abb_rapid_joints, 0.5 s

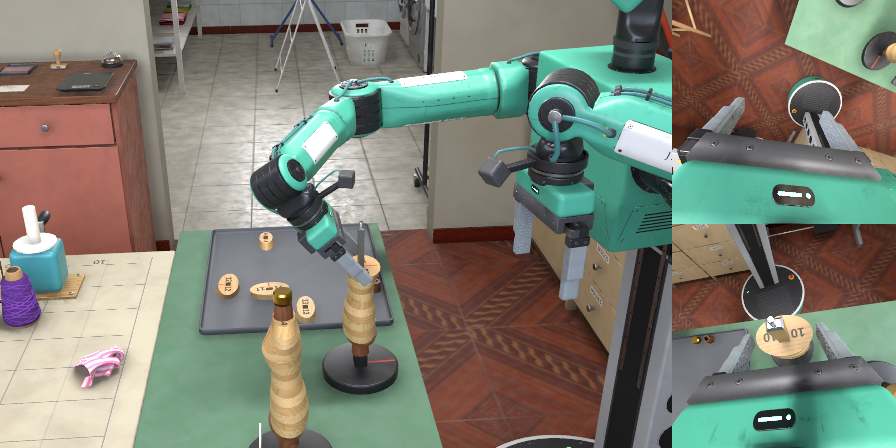R joints 86 8 -89 65 124 -104 -110, 558 37 1048, -63 10 -77, 15 99 0, 90. L joints 151 75 -127 117 113 -103 40, 431 417 1227, 0 0 -100, 0 -100 0, 110. Torso joints 684. Base. Camera 906 1199 1714, -23 -87 -44, -97 26 -1
T_ROB_R: MoveAbsJ [86.5,8.1,-89.3,65.3,123.9,-103.8,-109.9], vmax, fine, tool0;
T_ROB_R: g_MoveTo 89.7;
T_ROB_L: MoveAbsJ [150.5,74.6,-126.7,116.9,112.8,-103.4,40.1], vmax, fine, tool0;
T_ROB_L: g_MoveTo 110.0;
Set_torso [683.8];
Set_base [0.0,0.0,0.0];

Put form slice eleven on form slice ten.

T_ROB_R: MoveAbsJ [85.5,16.4,-88.3,61.9,124.1,-100.3,-105.8], vmax, fine, tool0;
T_ROB_R: g_MoveTo 92.7;
T_ROB_L: MoveAbsJ [150.4,74.7,-126.8,117.2,112.6,-103.2,40.2], vmax, fine, tool0;
Set_torso [686.4];
Set_base [-0.1,0.0,0.0];
